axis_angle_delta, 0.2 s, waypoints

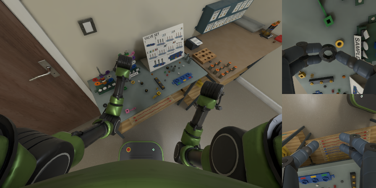R 384 -390 914, 0 0 -100, -38 93 0, 38, tips 0 -28 145, 12 27 147, -12 27 147. L 607 100 912, 1 0 -100, 98 20 0, 22, tips 0 20 128, 12 -20 131, -12 -19 131. Base. Head 0 60. Camera 100 -1 1551, 50 0 -87, 0 -100 0

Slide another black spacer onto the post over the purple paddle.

right position: 0.0 0.0 0.0; gripper: 3.8; thumb: 0.0 0.0 0.0; index: 0.0 0.0 0.0; middle: 0.0 0.0 0.0
left position: 0.7 6.8 2.8; rotation: 0.00 0.01 1.00 10.5; gripper: 0.7; thumb: 0.0 -0.7 -0.3; index: 0.0 0.7 -0.3; middle: 0.0 0.7 -0.3
base: 0.0 0.0 0.0
